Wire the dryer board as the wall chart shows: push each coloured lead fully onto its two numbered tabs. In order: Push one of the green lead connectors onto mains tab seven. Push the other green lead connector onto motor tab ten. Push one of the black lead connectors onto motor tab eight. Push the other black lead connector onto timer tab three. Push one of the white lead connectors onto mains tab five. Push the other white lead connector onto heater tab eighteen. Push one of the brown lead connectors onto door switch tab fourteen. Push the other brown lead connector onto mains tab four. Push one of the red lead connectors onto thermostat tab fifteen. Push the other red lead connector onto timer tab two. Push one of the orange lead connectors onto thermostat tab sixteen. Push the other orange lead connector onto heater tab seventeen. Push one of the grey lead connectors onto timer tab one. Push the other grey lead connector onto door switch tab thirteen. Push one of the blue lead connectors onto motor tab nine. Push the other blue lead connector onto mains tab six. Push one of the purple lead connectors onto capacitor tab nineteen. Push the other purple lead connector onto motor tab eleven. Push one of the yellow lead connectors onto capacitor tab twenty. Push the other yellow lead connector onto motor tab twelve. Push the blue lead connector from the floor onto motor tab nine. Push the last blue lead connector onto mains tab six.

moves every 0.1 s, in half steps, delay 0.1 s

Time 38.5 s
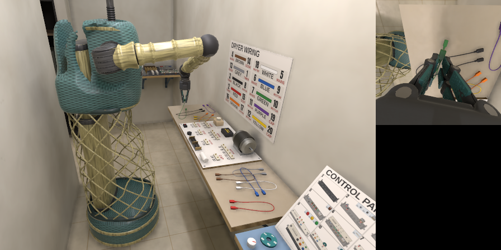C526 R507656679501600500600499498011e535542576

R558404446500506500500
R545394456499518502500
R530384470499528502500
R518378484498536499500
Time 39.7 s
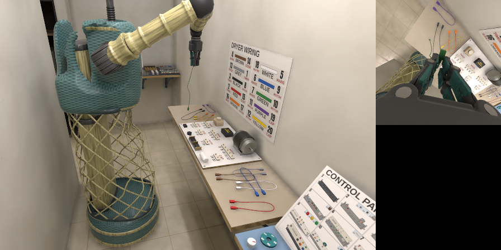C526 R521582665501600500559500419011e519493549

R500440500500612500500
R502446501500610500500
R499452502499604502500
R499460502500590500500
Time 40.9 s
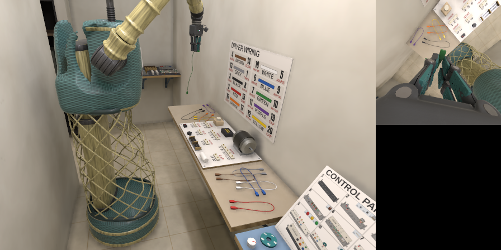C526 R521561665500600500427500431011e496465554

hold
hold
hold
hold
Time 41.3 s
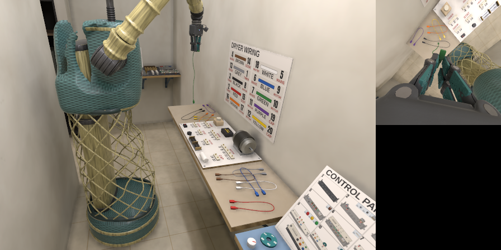C526 R521560665500600500427500431011e496465554

R500500500
hold
hold
hold
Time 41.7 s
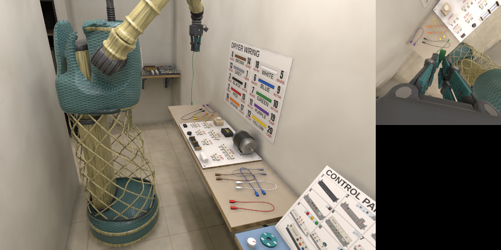C526 R521561665500600500427500431011e496465554

hold
hold
hold
hold
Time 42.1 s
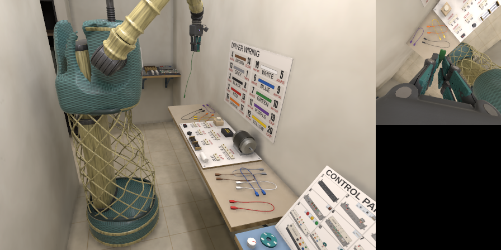C526 R521561665500600500427500431011e496465554

hold
hold
hold
hold
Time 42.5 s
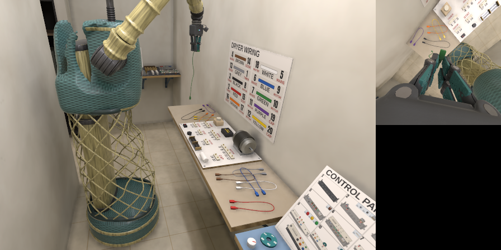C526 R521561665500600500427500431011e496465554

hold
hold
hold
hold
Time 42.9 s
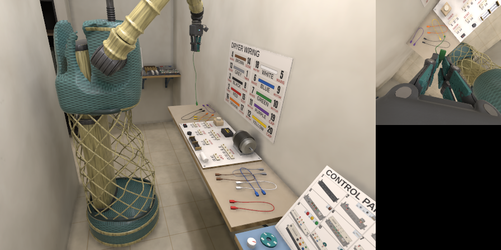C526 R521561665500600500427500431011e496465554

hold
hold
hold
hold
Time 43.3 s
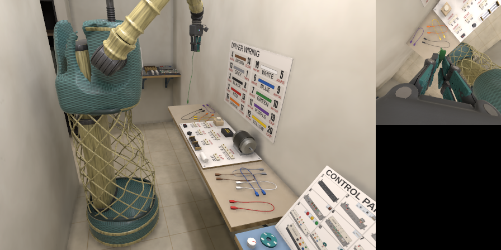C526 R521561665500600500427500431011e496465554

hold
hold
hold
hold
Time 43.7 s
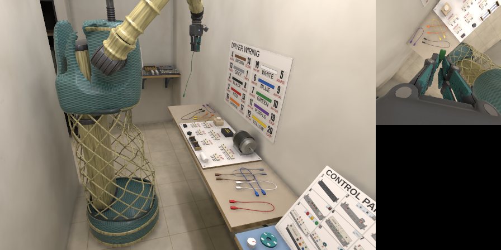C526 R521561665500600500427500431011e496465554

hold
hold
hold
hold
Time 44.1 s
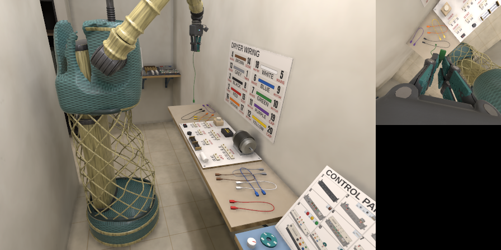C526 R521561665500600500427500431011e496465554

hold
hold
hold
hold
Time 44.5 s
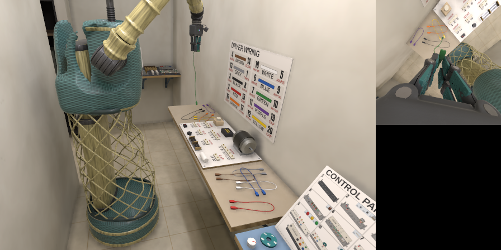C526 R521561665500600500427500431011e496465554

R494502498
R488504493
R479506489
R472508484500498500500
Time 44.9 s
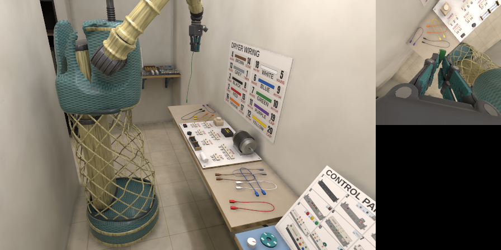C526 R520561665500600500427500431011e495464554

R468510482
R467512481500496500500
R467512480
R467512480500498500500
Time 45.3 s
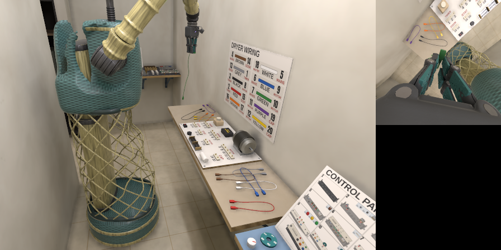C526 R514563661500600500429500430011e493463550

R465512481500498500500
R463512480499496502500
R465512481
R467512481500498500500
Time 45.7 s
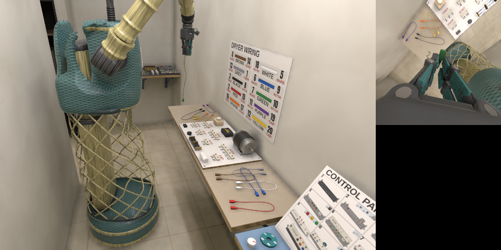C526 R506566656500600500430500429011e491461547

R469510480500498500500
R468510482500496500500
R477508488
R486504492
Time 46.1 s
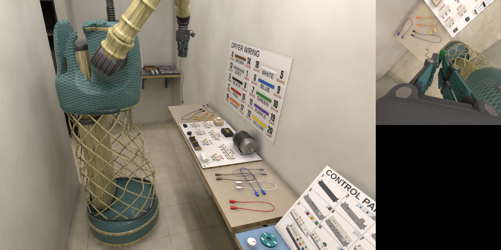C526 R499568652500600500432500427011e489459544

R494502498
hold
hold
hold
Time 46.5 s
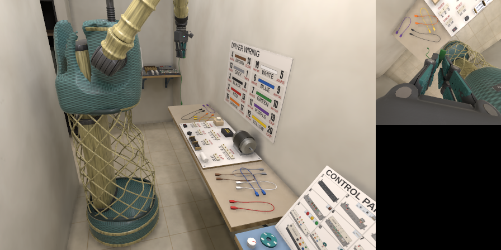C526 R497569651500600500432500427011e489459544

hold
hold
R502506496
R506516492
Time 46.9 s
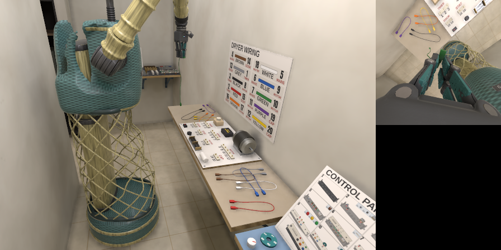C526 R497569651500600500432500427011e489459544

R512532483
R520548474
R528562464502502501500
R536572452501504503500
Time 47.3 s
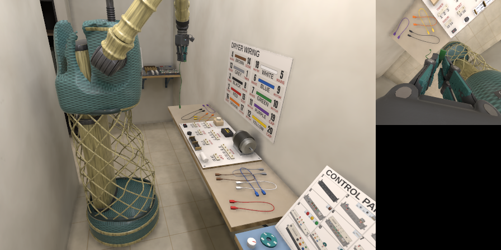C526 R500576648500600500432500427011e491461542

R543576440503508503500e538538457
R548572434507512505500e538544442
R552570431508514508500e532544435
R552568429508514508500e528546434
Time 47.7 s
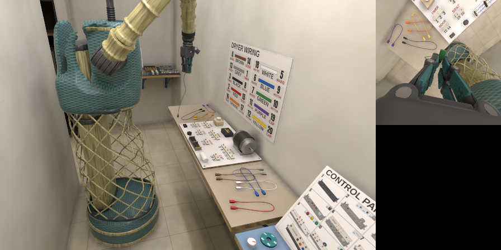C526 R509592636497600503428500431011e499469534

R552568431508514506500e528552429
R553568431510514507500e527558422
R553570431515516511500e527570412
R554572434520518513500
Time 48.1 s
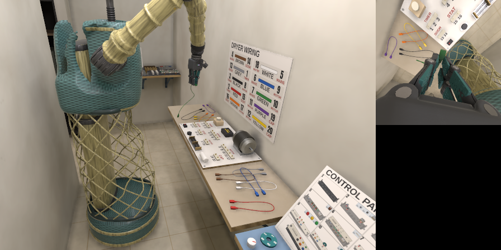C526 R520607620492599510421500439011e505481518

R556572435524518515500
R555574437526518516500
R555574439528518516500
R555574439529518514500
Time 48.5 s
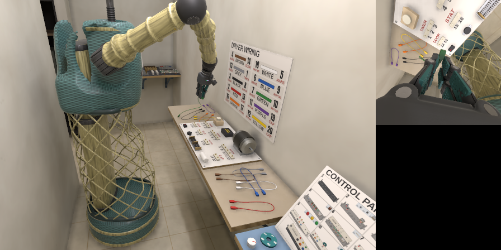C526 R532623606483594529413500450011e510502494

R554572440529520513500
R554572440529520513500
R554572440528518510500
R555574439529518508500
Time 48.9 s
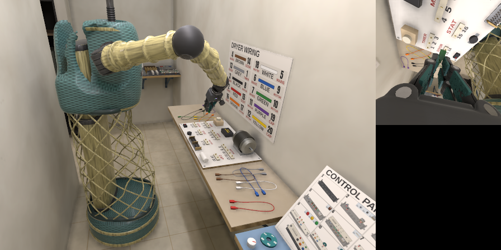C526 R544639593479583551407499463011e507530472

R547576442524516506500
R536574446517510505500
R524566458510506502500
R513554471
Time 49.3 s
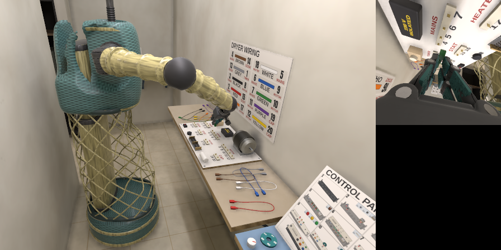C526 R554656579480572567404499472011e501554459

R506536481
R502520490
R500510496
hold
